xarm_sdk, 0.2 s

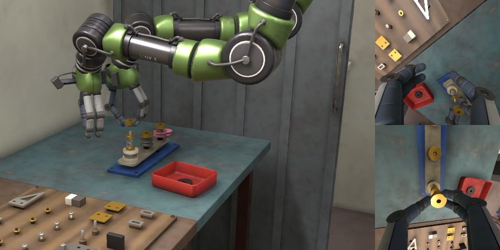R 571 59 135, -18 -3 -98, -98 -11 18, 18, tips 0 -18 143, 12 17 144, -12 18 145. L 600 201 153, 0 0 -100, 73 -68 0, 46, tips 0 32 146, 12 -31 146, -12 -31 147. Base. Camera -99 1277 560, 37 -88 -30, -92 -39 2
right.set_servo_cartesian([570.6, 59.3, 134.8, 169.7, -0.5, -83.3])
right.set_gripper_position(123)
right.move_thumb(0.0, -18.0, 143.4)
right.move_index(11.5, 16.9, 144.2)
right.move_middle(-11.5, 17.7, 144.9)
left.set_servo_cartesian([599.7, 200.9, 153.4, -180.0, 0.0, 47.3])
left.set_gripper_position(307)
left.move_thumb(0.0, 32.0, 145.5)
left.move_index(11.5, -30.7, 146.5)
left.move_middle(-11.5, -30.8, 146.8)
base.move(0.0, 0.0, 0.0)

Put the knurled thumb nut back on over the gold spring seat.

right.set_servo_cartesian([570.0, 60.8, 131.8, 169.8, -0.2, -83.3])
right.set_gripper_position(23)
right.move_thumb(0.0, 14.9, 124.4)
right.move_index(11.5, -11.1, 130.2)
right.move_middle(-11.5, -11.3, 129.9)
left.set_servo_cartesian([600.1, 200.2, 153.5, -180.0, 0.0, 47.2])
left.move_thumb(0.0, 32.0, 145.4)
left.move_index(11.5, -30.8, 146.4)
left.move_middle(-11.5, -30.9, 146.7)
base.move(0.1, 0.1, 0.0)
